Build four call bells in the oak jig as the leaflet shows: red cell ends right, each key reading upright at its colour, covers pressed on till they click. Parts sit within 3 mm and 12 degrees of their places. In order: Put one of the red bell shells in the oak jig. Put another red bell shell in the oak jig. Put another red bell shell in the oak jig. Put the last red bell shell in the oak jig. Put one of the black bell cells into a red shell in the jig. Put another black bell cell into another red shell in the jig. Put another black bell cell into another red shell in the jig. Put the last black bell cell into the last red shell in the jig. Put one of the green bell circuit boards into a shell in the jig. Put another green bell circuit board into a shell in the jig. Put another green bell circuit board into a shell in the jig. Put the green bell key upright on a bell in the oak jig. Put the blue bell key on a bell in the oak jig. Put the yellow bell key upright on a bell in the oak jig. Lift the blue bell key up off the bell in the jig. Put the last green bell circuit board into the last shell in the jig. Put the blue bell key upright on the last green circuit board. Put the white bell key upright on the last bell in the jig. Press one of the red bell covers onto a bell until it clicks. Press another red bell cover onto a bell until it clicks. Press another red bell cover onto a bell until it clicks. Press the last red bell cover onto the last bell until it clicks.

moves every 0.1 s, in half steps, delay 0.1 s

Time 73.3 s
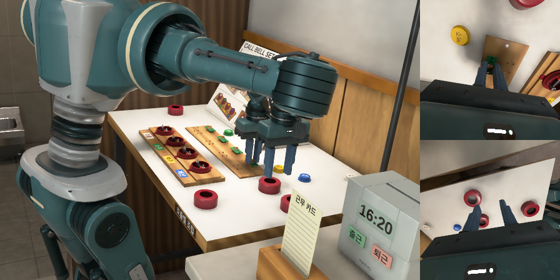C521 R548616499501600500409501458042e539544426 L540637564500600501410500457012e472565591

hold
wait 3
L496476498
L488450495
L459448482
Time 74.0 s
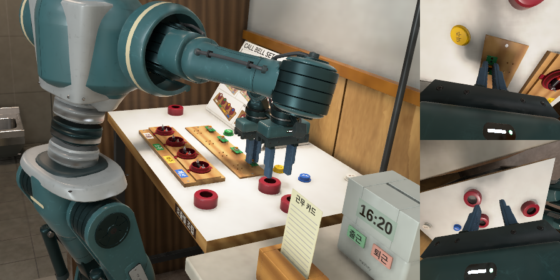C521 R548616499501600500409501458042e539544426 L539636564500600501410500457011e472564592

L425462465e475474558
L407476458
L403486455
L403496455
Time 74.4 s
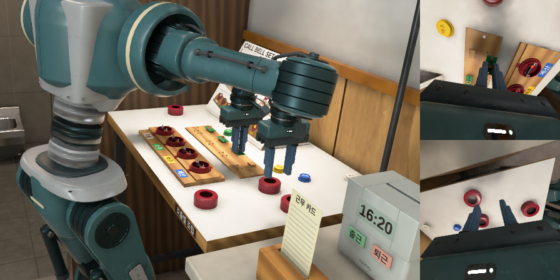C521 R548616499501600500409501458042e539544426 L526627558501600501410501457011e467559603

L407502458
L425512465
L444518473e494508505
L467516483e498502502
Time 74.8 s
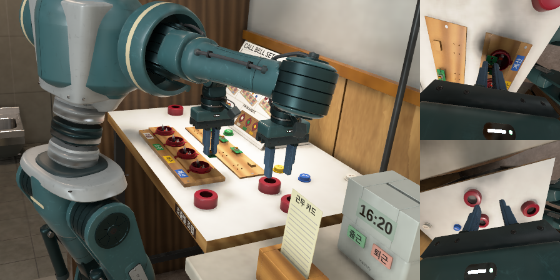C521 R548616499501600500409501458042e539544426 L507627549501600501410501457011e463560609

L487508493
L496504498
hold
hold
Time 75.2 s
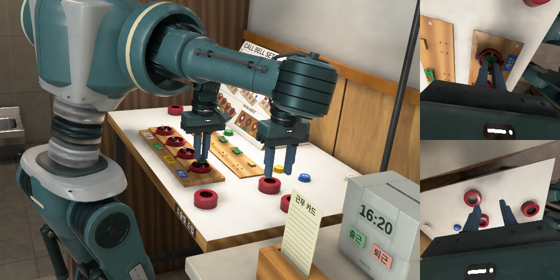C521 R548616499501600500409501458042e539544426 L502629547500600501410500457011e463561609

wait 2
L500508500
L500516500
L500518500
L502514500
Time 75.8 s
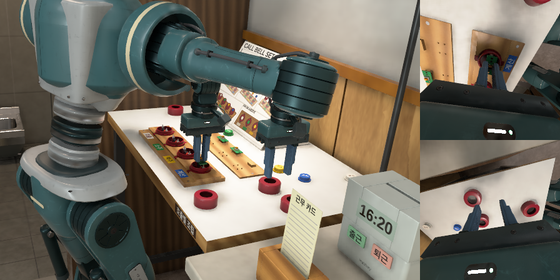C521 R548616499501600500409501458042e539544426 L502631547500600501410500457011e463562608

L500510500
hold
hold
L500502500498500500515
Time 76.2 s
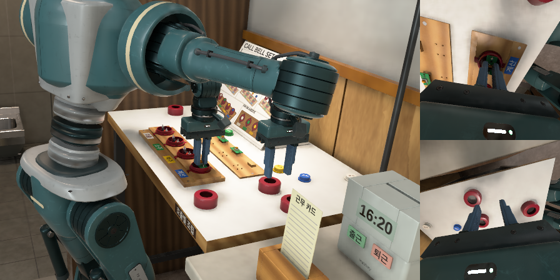C521 R548616499501600500409501458042e539544426 L502633547500600501410500457011e463563608

L500502500498500500507
hold
hold
L500496500
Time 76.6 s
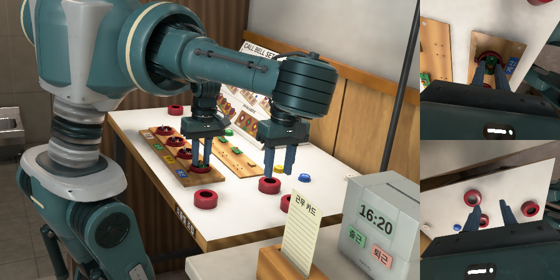C521 R548616499501600500409501458042e539544426 L502633547500600500410500457022e462563608

L502478504
L507460513
L525462536
L545474564502500500515
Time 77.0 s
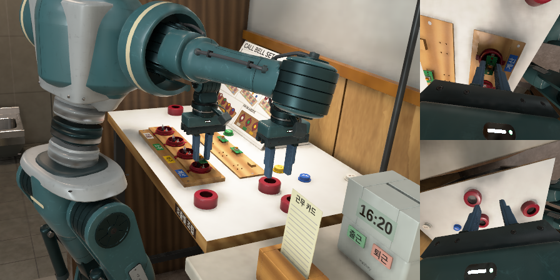C521 R548616499501600500409501458042e539544426 L503629548500600500410500457021e462561610

L554488577
L557498581
L557502579500502500489
L555502579e495494506
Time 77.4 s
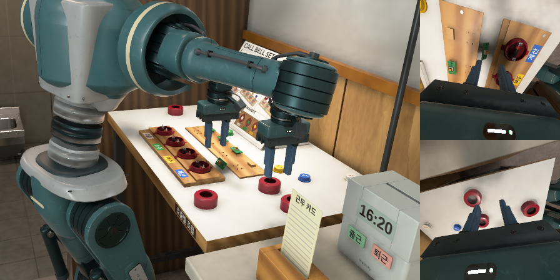C521 R548616499501600500409501458042e539544426 L513626563500600501410500457036e460558613

L553508579e500496500
L550514573500500498500e505504494
L539518556e505510492
L529520541e507510491
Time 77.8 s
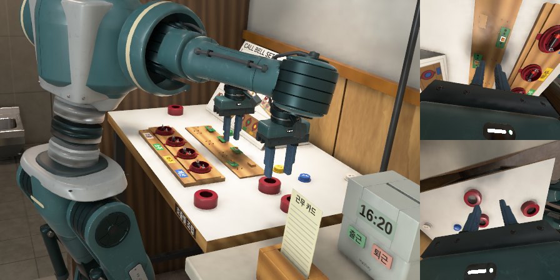C521 R548616499501600500409501458042e539544426 L525627580500600500409500458022e460558613

L516514521
L507506509
hold
hold
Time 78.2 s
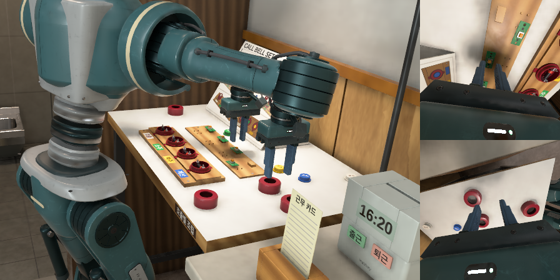C521 R548616499501600500409501458042e539544426 L529630585500600500409500458022e461559612

hold
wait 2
L500520500
L500540500500498500500
L500538500
